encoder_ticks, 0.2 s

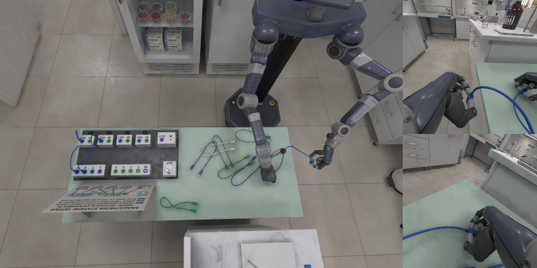R joints 9 50 -25 43 37 -55 -8, 689 -113 746, -6 22 -97, 97 26 0, 2, tips 16 34 106, 19 57 108, 7 45 63, -10 43 56, -22 42 51. L joints 36 89 -124 81 27 -15 133, 631 107 819, 16 -62 -77, -97 -25 0, 3, tips 18 -33 107, 20 -57 108, 7 -45 63, -10 -43 56, -22 -42 50. Torso joints 509. Base. Camera 897 -564 1963, -36 4 -93, 1 100 4
2148,2622,1758,2536,2470,1423,1958,2,16,34,106,19,57,108,7,45,63,-10,43,56,-22,42,51,2463,3062,642,2966,2351,1881,3559,3,18,-33,107,20,-57,108,7,-45,63,-10,-43,56,-22,-42,50,509,0,0,2048

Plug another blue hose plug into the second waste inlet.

2149,2622,1758,2537,2470,1422,1959,0,18,40,104,20,49,104,7,45,62,-11,43,56,-22,42,51,2461,3062,641,2964,2352,1883,3559,0,18,-40,103,21,-48,103,7,-45,63,-10,-43,56,-21,-42,51,509,0,0,2048
